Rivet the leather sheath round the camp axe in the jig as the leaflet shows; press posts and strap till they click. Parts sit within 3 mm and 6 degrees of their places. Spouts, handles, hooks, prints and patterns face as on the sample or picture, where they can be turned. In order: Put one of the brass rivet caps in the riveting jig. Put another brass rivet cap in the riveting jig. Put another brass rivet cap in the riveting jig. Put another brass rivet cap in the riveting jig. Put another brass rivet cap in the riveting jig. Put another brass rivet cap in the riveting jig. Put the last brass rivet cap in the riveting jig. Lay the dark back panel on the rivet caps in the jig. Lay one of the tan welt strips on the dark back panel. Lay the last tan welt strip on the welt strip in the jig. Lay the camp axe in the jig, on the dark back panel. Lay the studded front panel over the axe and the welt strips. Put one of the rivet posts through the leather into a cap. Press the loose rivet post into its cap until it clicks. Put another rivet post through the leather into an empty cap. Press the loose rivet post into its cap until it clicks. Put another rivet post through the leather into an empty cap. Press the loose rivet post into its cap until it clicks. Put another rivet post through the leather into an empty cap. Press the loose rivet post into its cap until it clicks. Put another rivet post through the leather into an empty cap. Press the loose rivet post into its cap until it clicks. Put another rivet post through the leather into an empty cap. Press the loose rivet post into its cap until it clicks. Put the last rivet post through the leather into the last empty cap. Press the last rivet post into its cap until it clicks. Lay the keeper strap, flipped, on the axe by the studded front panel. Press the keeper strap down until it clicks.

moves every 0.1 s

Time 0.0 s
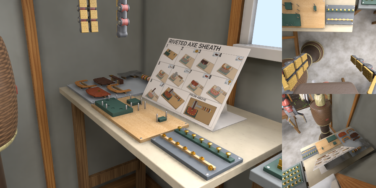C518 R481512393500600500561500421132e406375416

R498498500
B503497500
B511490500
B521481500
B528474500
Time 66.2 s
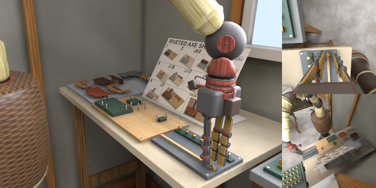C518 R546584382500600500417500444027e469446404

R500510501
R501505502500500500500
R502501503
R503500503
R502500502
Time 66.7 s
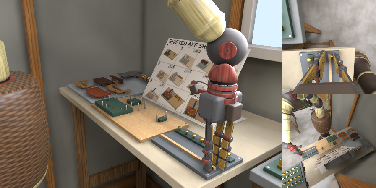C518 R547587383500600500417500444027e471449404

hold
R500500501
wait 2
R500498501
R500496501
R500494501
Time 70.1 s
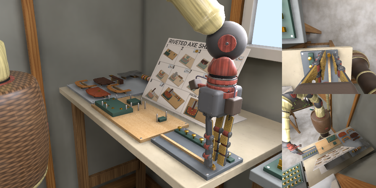C518 R547584382500600500417500444020e470446404

R499505500501500500487
R499504501
hold
hold
hold
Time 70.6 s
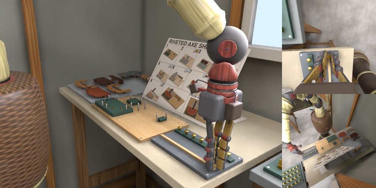C518 R547586382500600500417500444011e470448403

hold
R499499500
hold
hold
hold
R498491501
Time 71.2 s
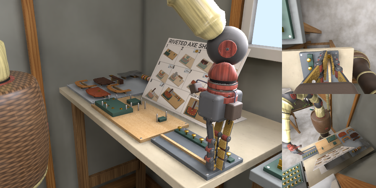C518 R547586382500600500417500444010e470448403

R497483502
R493473508499502500500
R487468516500506500500
R479471529500510500500
R471480540500513500500
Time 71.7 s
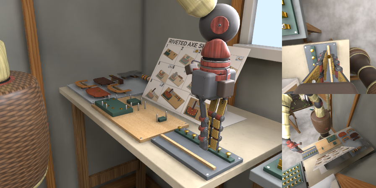C518 R542574389501600500413500451010e464437408

R466490546500514501500
R466495547500515501500
R465499547501515501500
R465499547501515500500
R465498546501515500500
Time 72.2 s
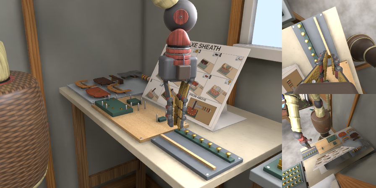C518 R524572414500600500403500476010e453426421

R465498547500515500500
R465498547500515501500
R465499547501515501500
R466498547501515500500
R465498547501515500500
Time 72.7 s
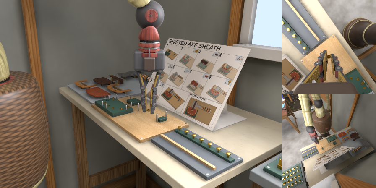C518 R506572440500600499400500504010e443419434

R465498547501515500500
R466498546501515500500
R466498546501515501500
R466499547501515501500
R466499547501515500500
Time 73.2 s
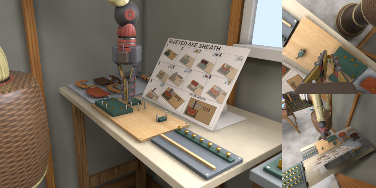C518 R488572465500600499405501531010e434416447

R466498547501515500500
R466498547501515501500
R467500546501515501500
R471505541501512501500
R476508534501508500500
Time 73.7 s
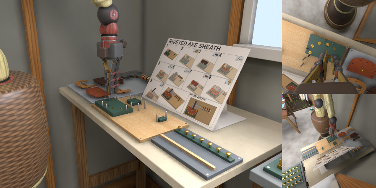C518 R472572488501600499416501554010e426415459

R484511522502504500500
R492511511
Re511505509
R501501499
hold
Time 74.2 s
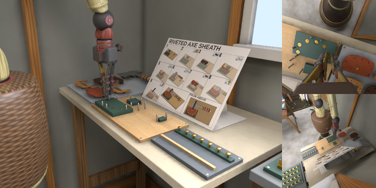C518 R467578496501600500419500558010e426417464

R499499499
hold
hold
R501499498
hold
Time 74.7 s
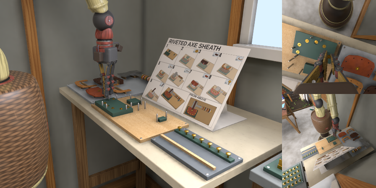C518 R467578496500600500418500558010e426417464

hold
R500498498
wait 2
R500502498500501500500
R500505498
R500510498
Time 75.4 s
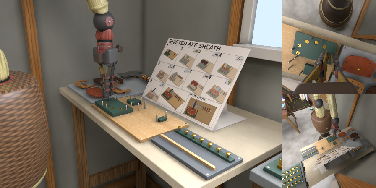C518 R467579496500600500419500559010e427418464

R500512499
R500510499
R500505499500500500510
R499502498
hold
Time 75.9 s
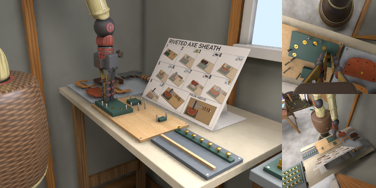C518 R467584496500600500419500559010e430421467

hold
hold
hold
hold
hold
R500494499
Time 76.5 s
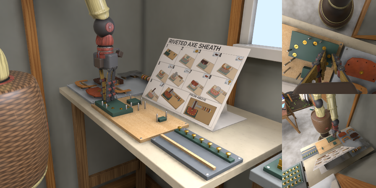C518 R467584496500600500419500559020e430421467

R500487498500499500500
R500483497501497500500
R500483495501494500500
R501487493500488500500
R501493492499484500500
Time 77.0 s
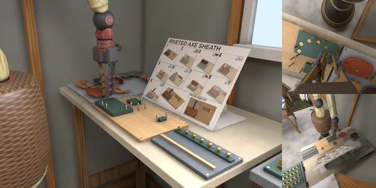C518 R467577494500600501415500553020e426417462

R501497492500482500500
R501497491500481500500
R501497491500481500500
R501497491500482500500
R501498491500482500500
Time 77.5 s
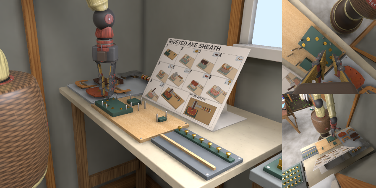C518 R468576490500600500402500518020e426416460

R501499491500482500500
R501499491500482500500
R501498491500482500500
R500498491500482500500
R500499491500481500500
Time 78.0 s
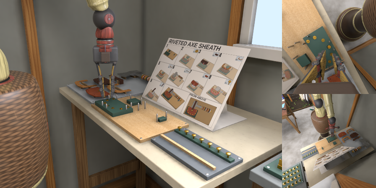C518 R468576486500600500401500484020e426415458

R501499491500481500500
R501499491500482500500
R501500491500482500500
R501501491499482500500
R501502491499486500500
